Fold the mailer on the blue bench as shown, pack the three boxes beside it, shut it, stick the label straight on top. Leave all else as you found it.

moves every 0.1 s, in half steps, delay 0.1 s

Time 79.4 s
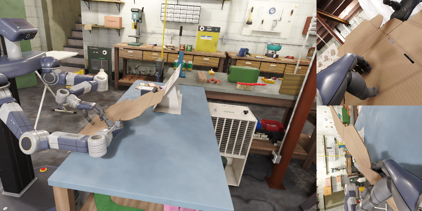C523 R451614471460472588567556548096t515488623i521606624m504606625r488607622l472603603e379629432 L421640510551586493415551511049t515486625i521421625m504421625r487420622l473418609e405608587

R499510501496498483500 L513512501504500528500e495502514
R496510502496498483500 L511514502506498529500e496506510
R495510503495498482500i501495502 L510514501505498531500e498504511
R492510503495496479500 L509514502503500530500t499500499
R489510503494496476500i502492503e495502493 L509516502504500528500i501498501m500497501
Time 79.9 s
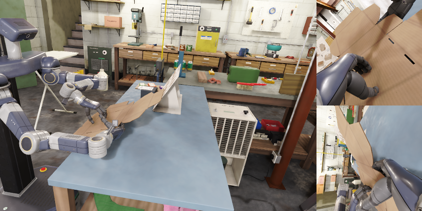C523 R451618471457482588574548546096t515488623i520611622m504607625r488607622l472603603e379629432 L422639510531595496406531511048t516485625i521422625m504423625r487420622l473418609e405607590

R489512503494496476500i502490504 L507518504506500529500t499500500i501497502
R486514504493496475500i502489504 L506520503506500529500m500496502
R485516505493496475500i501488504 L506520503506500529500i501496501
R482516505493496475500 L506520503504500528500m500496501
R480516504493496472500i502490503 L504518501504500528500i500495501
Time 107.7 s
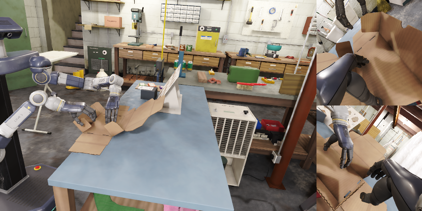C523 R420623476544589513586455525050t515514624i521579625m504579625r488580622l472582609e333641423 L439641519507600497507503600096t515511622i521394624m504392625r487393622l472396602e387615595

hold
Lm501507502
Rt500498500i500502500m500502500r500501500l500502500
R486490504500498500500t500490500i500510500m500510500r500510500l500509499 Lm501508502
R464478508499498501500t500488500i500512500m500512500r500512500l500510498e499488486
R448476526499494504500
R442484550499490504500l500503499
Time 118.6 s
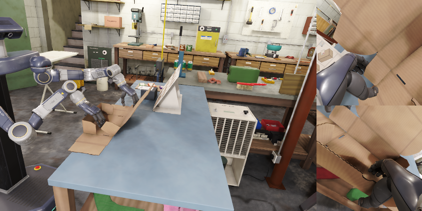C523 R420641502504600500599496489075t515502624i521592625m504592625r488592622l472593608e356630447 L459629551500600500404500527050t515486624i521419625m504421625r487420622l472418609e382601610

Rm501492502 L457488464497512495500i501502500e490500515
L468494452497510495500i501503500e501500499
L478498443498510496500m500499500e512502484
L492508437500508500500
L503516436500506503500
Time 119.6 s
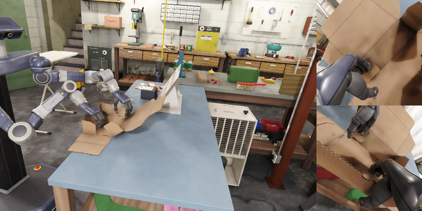C523 R420641502504600500599496489074t515502624i521592625m504591625r488592622l472593608e356630447 L454634527500600500407500536049t515486624i522422625m504421625r487420622l472418609e387603601

Rt500499501 L495494509i500499500
L485478529498500496500e483490534
Rm500494501 L479464548497500492500i499499499
Rm500495501 L482468565497498495500
Rt501501500 L491480570499496499500
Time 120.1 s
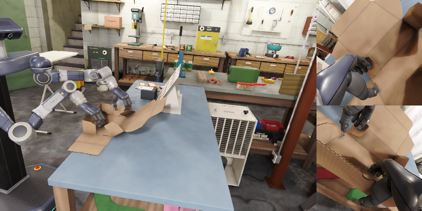C523 R420641502504600500599496489076t514501625i521592625m504591625r488592622l472593608e356630447 L451629535504600498407505536049t515486624i521421625m504421625r487420622l472418609e384602607

L501492562500494500500
Rt501501499 L506496551
L504500528501498501500
Rt500501499 L502500507
Rm501495502
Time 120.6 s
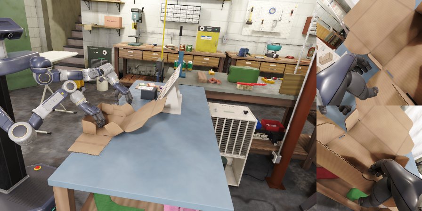C523 R420641502504600500599496489075t515502624i521592625m504591625r488592622l472593608e356630447 L451627548504600498406504533050t515486624i521420625m504421625r487420622l472418609e378603616

hold
hold
hold
L508508518502494507500e500494500
Rt500500501 L516520539504488514500e501492499
L524530557505482521500e505492494
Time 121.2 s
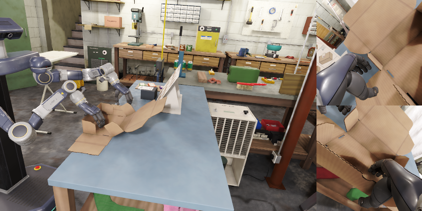C523 R420641502504600500599496489075t515502624i521592625m504592625r488592622l472593608e356630447 L452628550502600499405502531050t515486624i521420625m504421625r487420622l472418609e378603615

Rt500500501 L529534566506480524500e511492488
Rm500495502 L526534561505482521500
L518532546505484518500
Rm500496502 L507530525
R493520499 L496524507
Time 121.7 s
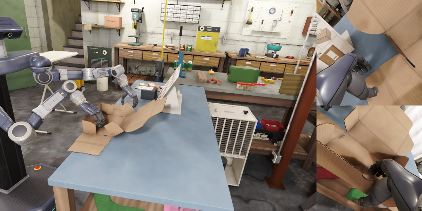C523 R420641502504600500599496489075t515502625i521592625m504591625r488592622l472593608e356630447 L458637565482598502403482515050t515486624i521420625m504421625r487420622l472418609e380601613

R487520499500498508500 L482514502
R482520500 L470508503501498501500
R479520500500496508500t500500499 L471502506i501502501
R476520500m501491501 L476494503500498503500
L490482499m500501500
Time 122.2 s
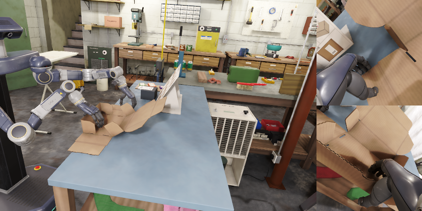C523 R418641502504600499599496490078t515502625i521592625m504597626r488592622l472593608e355631447 L454639567482598502403482513051t515486624i521419625m504420625r487420622l472418609e377604616

Rm501487500 L503474497i500502500e508478494
Rm500485500 L503482497
R489518501m500484500 L500492497i499500500
Rm500483500 Li500499500
Rt499500501m500482500
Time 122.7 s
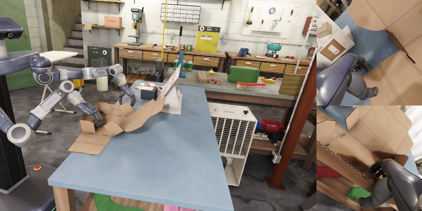C523 R416641503504600499599496490078t515502624i521592625m504598625r488592622l472593608e355632446 L453636567481598502403481513049t515486624i521421626m504420625r487420622l472418609e377601616

Rm501482500
R493518499m501482500
Rt500501500
hold
Rm500486501
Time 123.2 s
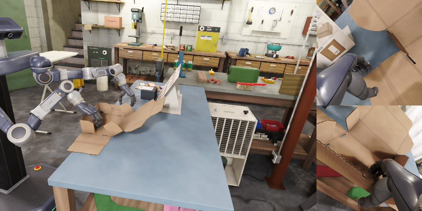C523 R416641503504600499599496490075t514501625i521592625m505591624r488592622l472593608e355632446 L453635567481598502403481513050t515486624i521420626m504420625r487420622l472418609e377601616

hold
hold
Rm500489501 L500492492493500499500t500507500i500493500m500493500r500493500l500494500
L501486484482502500500
Rt501501500m499490501 L503482479472502499500
L506480473466504499500l500498500
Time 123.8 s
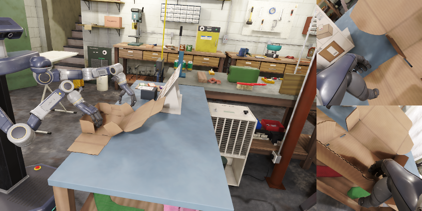C523 R416641503504600499599496490074t515502624i521592625m504589625r488592622l472593608e355631447 L454634565481598493403482515061t515491624i521414626m504414625r487414622l472412609e377602616

Rt501500500m499491501 L507478471464504498500
L505480470464504498500
Rm500492501 L505480470463504499500
L505482470463504499500e497528495
Rm500493502 L507482471463502499500
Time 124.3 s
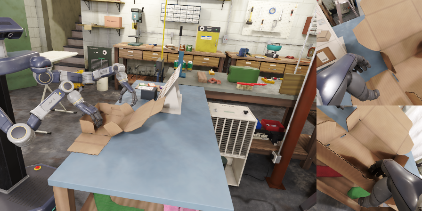C523 R416641503504600500599496491074t515502624i521592625m504590625r488592622l472593608e355632446 L456628556481590461403490524064t515493624i521414626m504414625r487413622l472411609e376610616

L507482471464502498500
L505482470464504498500
Rm500494501 L505484470463504499500
Rt500499500 L507484471463504499500
L504484471464504498500
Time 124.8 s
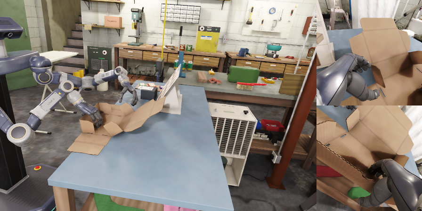C523 R416641503504600500599496491074t515502624i521592625m504590625r488592622l472593608e355631446 L458622547480571433404501529064t515493624i521414626m504414625r487413622l472411609e376619612

Rt499500500m500495501 L503484470464502498500
L503486473463502499500e496534480
L501488472463504499500
Rm500496502 L500492473463504499500
L496496475463504499500
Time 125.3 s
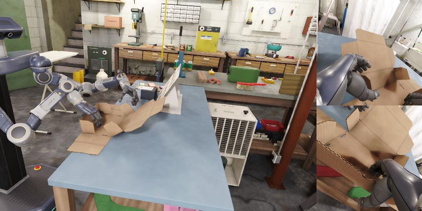C523 R416641503504600499599496491075t515501624i521592625m504590625r488592622l472593608e355631446 L459617539478544413405512530064t515493624i521414626m504414625r487413622l472411609e375629607

L492500476464504498500
Rm500496502 L488506481466502499500
Rm500497502 L484512485469502502500
L474510493478502504500
Rt501501500 L463506496488502505500
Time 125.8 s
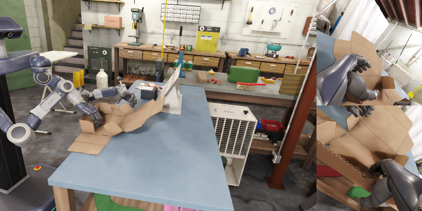C523 R416641503504600499599496491075t515501624i521592625m504591625r488592622l472593608e355631447 L455618534476514404406521527064t515493624i521414626m504414625r487413622l472411609e371642598

L453500501494502497500e465528509
Rm500498502 L448500504500500492500
L446502503501500493500l497503501
L446504503500502497500l497504502
L449508503501502501500l496504502
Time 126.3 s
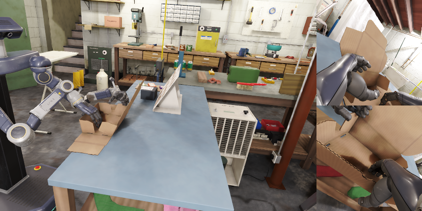C523 R416641503504600499599496491074t515502624i521592625m504591625r488592622l472593608e355631447 L442617535476511404407527526064t515493624i521414626m504414625r488413622l475409608e361650599

Rt500499500m500498502 L455512503l496504502
L469518502500500492500l496504501
L483522498498500482500
Rm500499501 L491522489501502484500l496503501
L493522483501502493500
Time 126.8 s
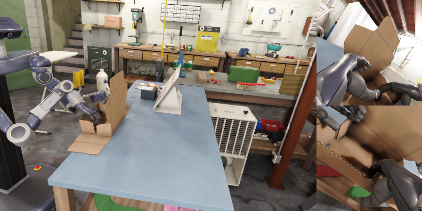C523 R416641503504600499599496491075t515502624i521592625m504591625r488592622l472593608e355631447 L434620536478512403410536525062t518491625i521414626m504414625r488413622l474410609e352657597

L495522482t496503500
L498522482501502501500t493505500l495505501
L498520485t491507499l495506502
Lt490508499
Lt489509499l495507502
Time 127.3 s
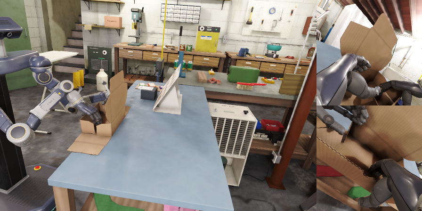C523 R416641503504600499599496491075t515501624i521592625m504592625r488592622l472593608e355631447 L433621533478514403412540526058t521487625i521414626m504414625r488413622l475409608e352658596

Lt488510498l494507502
R496518499m499499502 Lt487511498l494507502
R496512499 Lt486512498l493507502
R496502499 L497520495t485514498
R501496499 Lt484514497
R507492498500502506500 Lt484515497
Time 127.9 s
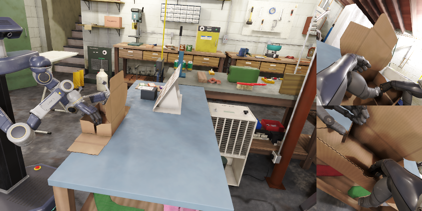C523 R415641503502600499600498491076t515501624i521592625m504592626r488592622l472593608e355631447 L434620533478514403412539526059t519488625i521414626m504414625r488413622l475411609e352658596

R510492498 Lt483515496l493506502
R514492499501502501500m500501499 Lt490511498l495503501
R514494499500504500500m501501499 Lt495501500i500503500m500502500l497500500
R511498499500504500500 Lt498492500i499506500m500504500l498500500
R508498500 Lt498484498i499510499m500506499
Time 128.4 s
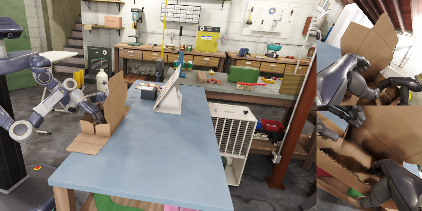C523 R419639502500600500599500488075t515501624i521592625m503591626r488592622l472593608e357628448 L433621533478514404412539526060t518489625i521414626m504414625r488413622l476410608e352658596

Rt500501500 Lt498489498i500506499m500503499
Lt499498500i500501500m500500499
R499500499 Lt499507501i500496501m500497501
Rm500501499l500501500 Lt499511501i500495501
R496494499t499498500i500502500m500502499r500502500l500502499 Lt499510500i500496500
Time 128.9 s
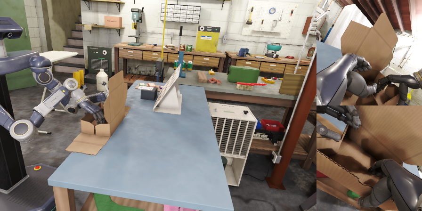C523 R420639502500600500599500487075t515502624i521592625m504592626r488592622l472593608e357628449 L433621533478514403412540526044t516478624i521421625m504417625r489411622l478408607e352658595

R489486501m500502500 Lt499509500i500497500m500499500
R486480501t499497500 Lt498508500m500499500
R486478501t500499500 Lt497507500i500498500
R490482502 Lt496507500m500499500
hold
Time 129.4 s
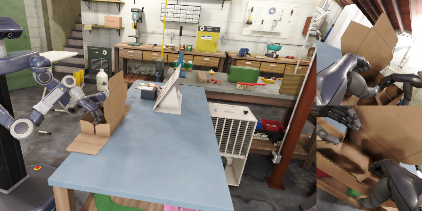C523 R417635503500600500599500487080t514499624i521594625m504594625r488594622l473592608e358627449 L433621533478514403412540526053t519484624i521416626m504415626r489411622l478408608e352658595

hold
Lt496507500
R499500499
hold
R497500497 Li500499500
hold
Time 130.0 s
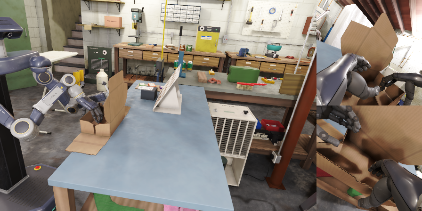C523 R417634503500600500599500487080t515499624i521594625m504594625r488594622l473592608e358626449 L433621533478514403412540526056t520486625i521415626m504414625r489412622l478408608e352658595

hold
R497496497t500501500i500499500m500499500l500499500
R485480490501496493500t500510500i500490500m500491500r500492500l500490501
R475462477501492484500t500512500i500488500m500488500r500489500l500489501
R467450459503490476500t500512500i500488500m500488500r500489500e480506447
